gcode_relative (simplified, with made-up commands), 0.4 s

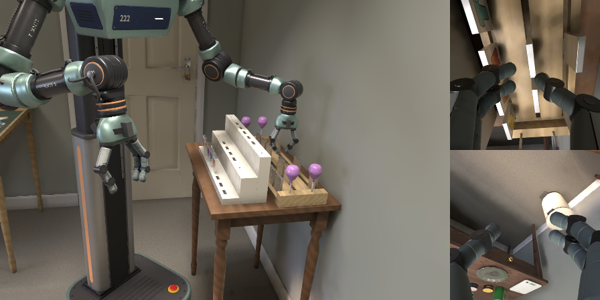R 412 -340 264, 21 0 -98, 0 100 0, 56, tips 0 -37 145, 12 36 146, -12 36 146. L 447 409 129, -3 -2 -100, 80 59 -4, 21, tips 0 20 146, 12 -18 147, -12 -18 147. Base. Camera 976 -816 630, -51 78 -37, 82 56 6

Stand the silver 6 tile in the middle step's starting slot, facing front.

T1 G91 G1 X-0.4 Y1.3 Z0.6 A0.0 B0.0 C0.0 S56.5
T2 G91 G1 X-0.4 Y1.1 Z-0.3 A0.0 B0.0 C0.0 S20.7
M100 (base) -12.7 24.2 8.6
